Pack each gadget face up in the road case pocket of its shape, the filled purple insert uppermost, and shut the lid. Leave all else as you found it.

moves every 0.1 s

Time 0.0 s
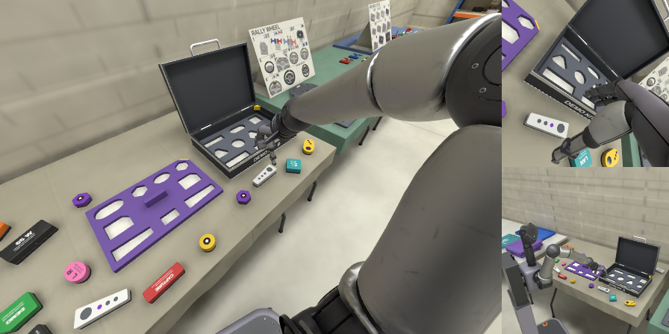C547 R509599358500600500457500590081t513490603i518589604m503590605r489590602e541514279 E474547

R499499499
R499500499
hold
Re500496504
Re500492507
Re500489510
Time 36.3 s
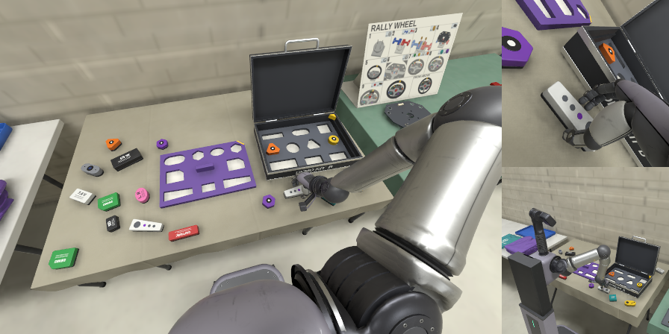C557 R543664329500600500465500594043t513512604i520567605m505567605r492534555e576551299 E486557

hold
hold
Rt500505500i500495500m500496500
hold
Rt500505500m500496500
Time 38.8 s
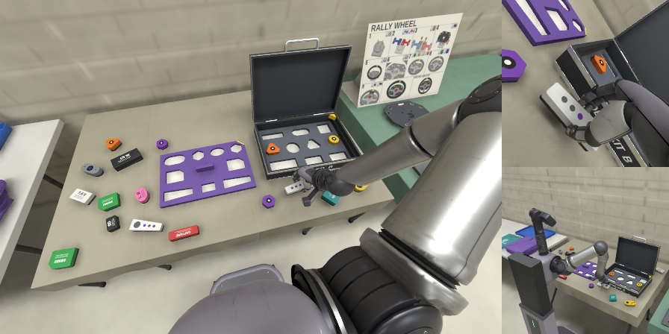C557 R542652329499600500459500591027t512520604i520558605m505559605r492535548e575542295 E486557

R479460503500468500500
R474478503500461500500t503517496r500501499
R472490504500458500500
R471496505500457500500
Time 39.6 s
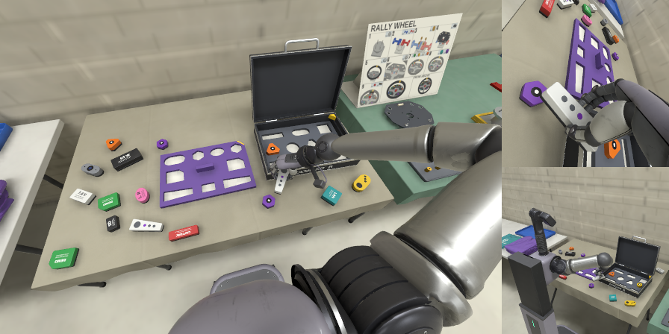C557 R525645332500600500404500528027t513519605i520558605m505559605r492536547e589555288 E486557

R472498505500457500500e485525528
R471498505500456501500e474517534
R469498504500456502500
R469499504500456502500
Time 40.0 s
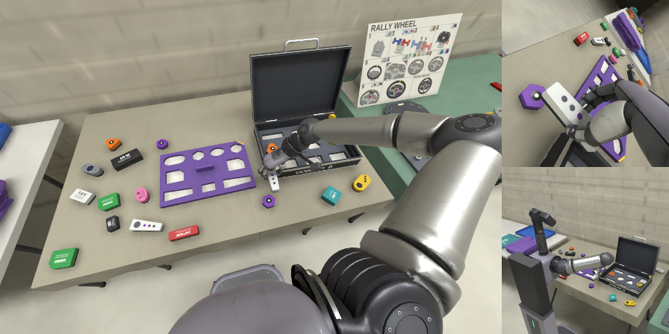C557 R515645334500600500404500473027t513519605i520558605m505559605r492536547e582561298 E486557

R468499504500456501500
R469499504500456501500
R469499504500457500500
R470499504500457500500
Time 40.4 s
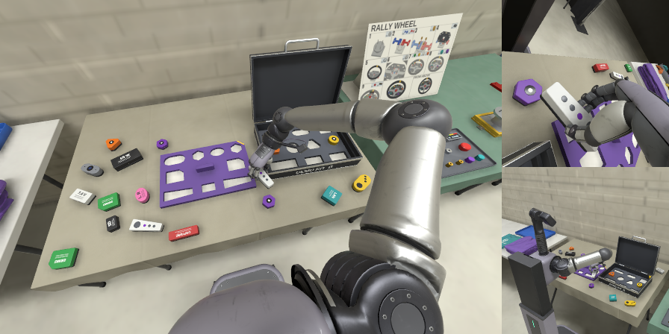C557 R506645336500600499429500430027t513519605i520558605m505559605r492536547e568563309 E486557

R470499504500457500500
R470499503500456500500
R470499503501456500500
R470500503501456500500
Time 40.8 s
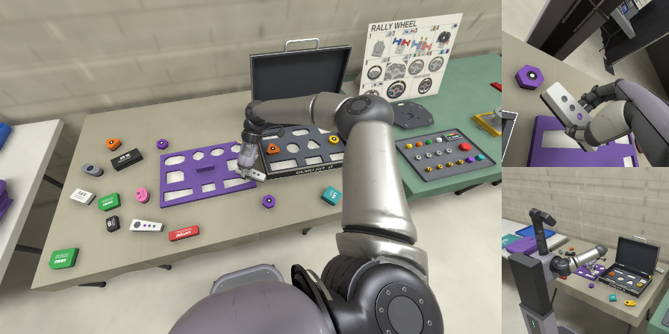C557 R497645337500600500465500406027t513519605i520558605m505559605r492536547e550566316 E486557

R470501504501456500500
R471508504500458500500
R472521503500459500500
R477531502500467500500
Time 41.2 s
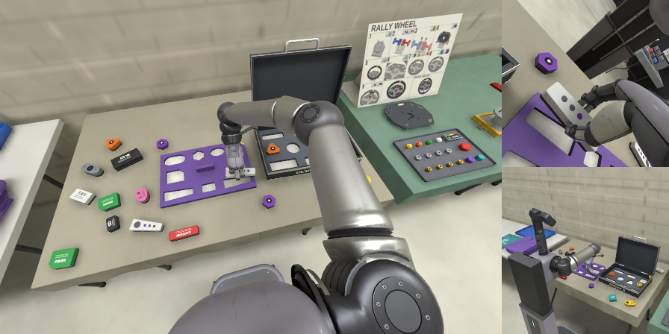C557 R487649339500600500518500402027t513519605i520558605m505559605r492536547e531571318 E486557

R485536501501479500500
R493531500501490500500
R498519499
hold
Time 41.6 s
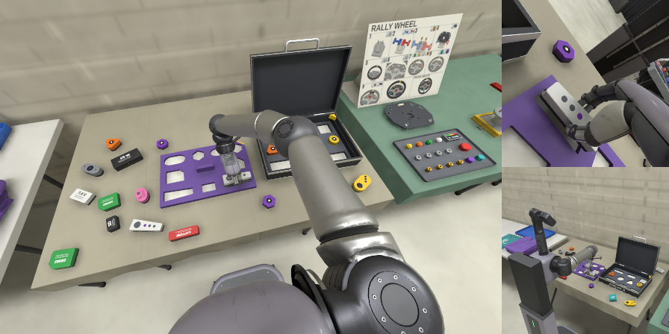C557 R485658339500600500531500405027t513519605i520558605m505559605r492536547e522579317 E486557

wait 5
R500499499
hold
hold
R500504499500501499500
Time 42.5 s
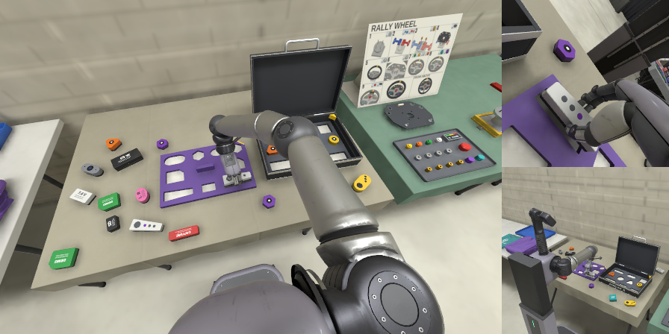C557 R485658339500600500531500405027t513519605i520558605m505559605r492536547e521579317 E486557

R499509499500503498500
R499513499t501517496
R499513500
hold
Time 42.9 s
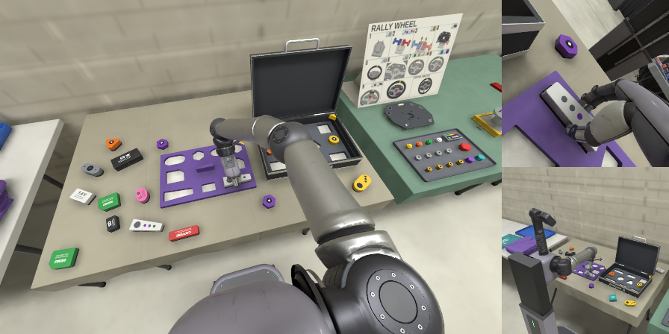C557 R485663339502600500528499404027t513519605i520558605m505559605r492536547e520582316 E486557

R500504499
hold
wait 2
Rt501513497i499493498m500494498
Rt500505499i500498499m500498499
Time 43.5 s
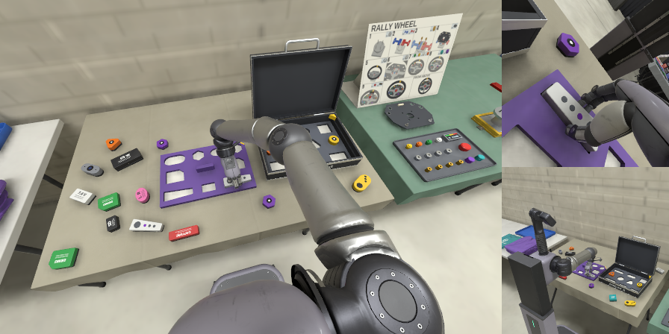C557 R485663339502600500528500404027t513519605i520558605m505559605r492536547e519583316 E486557

Rt500499500i500501500m500501500
Rt500498500i500502500m500502500
Rt500497500i500503500m500503500
Rt500496500i500504500m500504500
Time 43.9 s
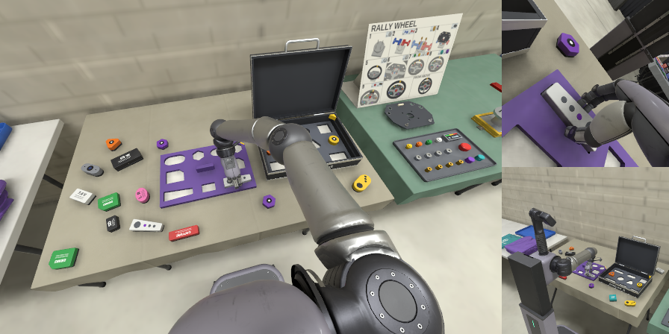C557 R485663339502600500528500404032t513517605i520561605m505561605r492536547e519583316 E486557

Rt500494500i500506500m500506500r500499504
Rm500504500
Rt500497500r500499504
Rt500499500m500501500r500499505
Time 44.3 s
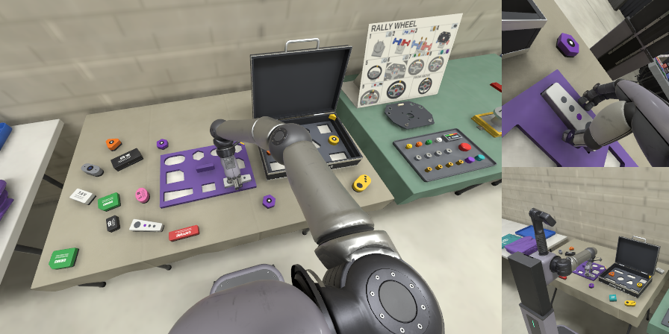C557 R485663339502600500528500404042t512511605i520566605m505566605r492535551e519583316 E486557

hold
Rr500499504
hold
Rt500501500
R499498499
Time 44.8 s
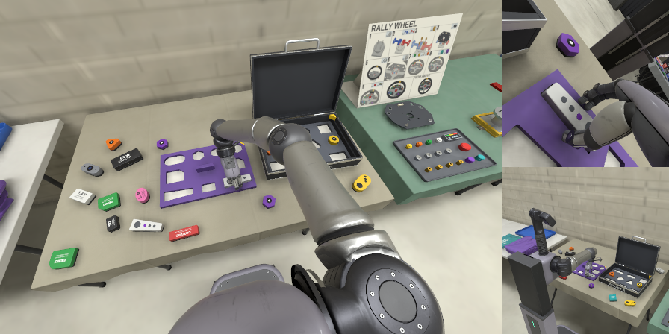C557 R485663339502600500528500404043t512511605i520566605m505567605r492534556e519583316 E486557

R498490497
R494481493
R483477480e506481502
R471480464500501500500
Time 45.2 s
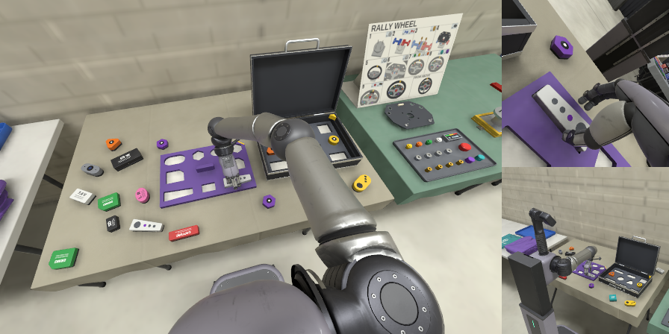C557 R484660338502600500528500404042t512512605i520566605m505567605r492534556e520580316 E486557

R460487452
R455493446
R453497443
R452499442499501501500
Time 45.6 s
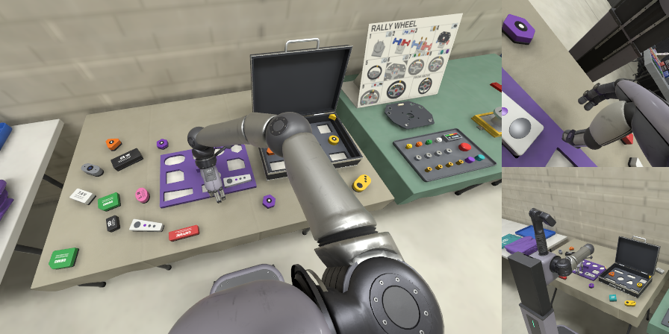C557 R469656321502600500528500404042t512512605i520566605m505567605r492534556e516576316 E486557

R452499441
R453500441
R455500443
R457501447500500501500
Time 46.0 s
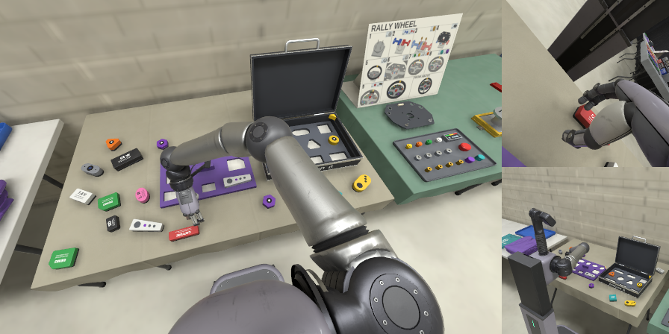C557 R454656303501600500527500404042t512512605i520566605m505567605r492534556e506575312 E486557

R465503457e476508486
R475506469
R486505483500501501500
hold
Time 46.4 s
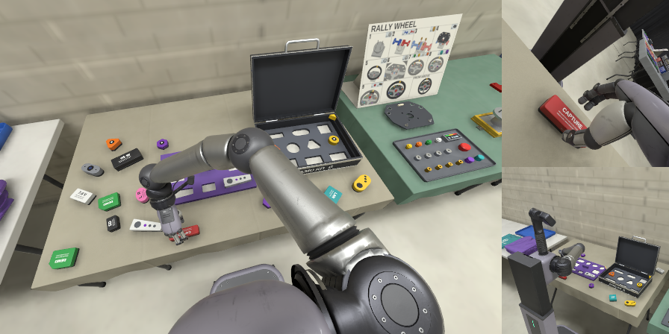C557 R444658291500600500527500404042t512512605i520566605m505567605r492534556e499578308 E486557

hold
hold
R500500499
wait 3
R501500500
hold
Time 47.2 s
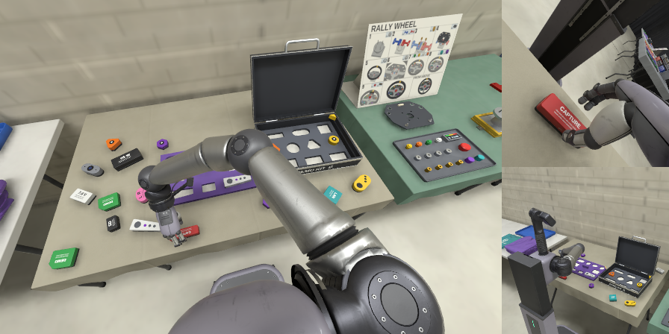C557 R444658291500600500526500404042t512512605i520566605m505567605r492534556e499579308 E486557

hold
hold
R500506499
R499513500t500506499i499497500m500498500r500500499
R499517500t500502500i500498500r500501500
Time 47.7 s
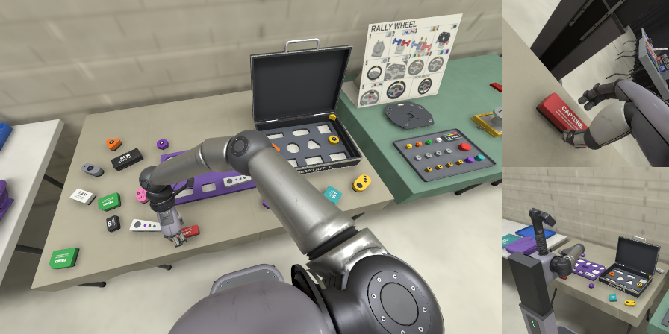C557 R444660291500600500526500404041t512513605i520566605m505567605r492534556e498580308 E486557

R500517500t500506499i500497500m500497500r500500499
R500512499t500499500i500499500m500499500r500500501
Ri500501500
Ri500501500
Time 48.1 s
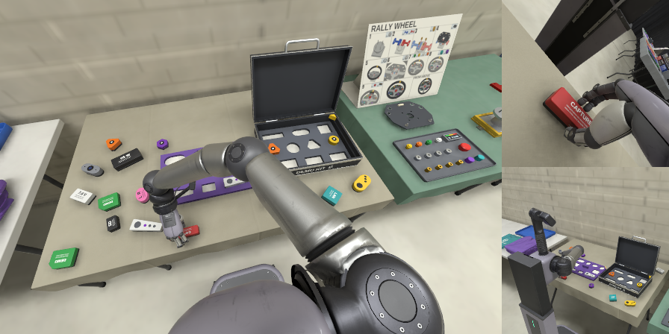C557 R444664291500600500526500404036t512515604i520564605m505564605r492534556e497583307 E486557

hold
hold
Rt500505500i500495500m500496500
hold
Ri500495500m500495500
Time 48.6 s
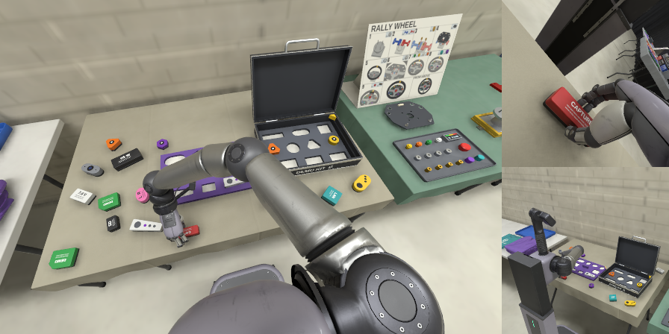C557 R444664291500600500526500404030t512518604i520561605m505561605r492534556e497583307 E486557

Rt500504500i500495500m500496500
Rt500504500i500495500m500496500
Rt500504500i500495500m500496500
Rt501500500i500499500m499500500
Rt501507498i499497499m500498499r500500499
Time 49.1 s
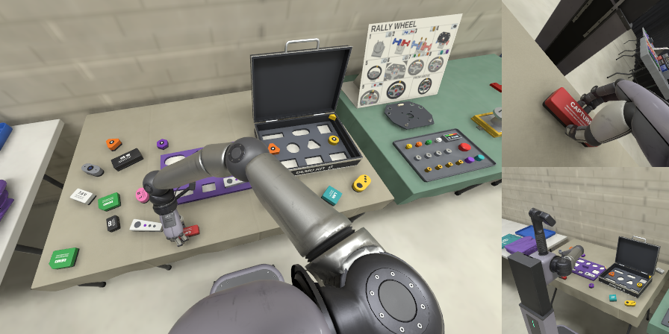C557 R444664291500600500526500404026t513519605i520557606m505558605r492534556e497583307 E486557

Rt501514496i499494498m500495498r500500497
Rt501518495i499491497m500493497
hold
Ri499491498m500492498r500500498
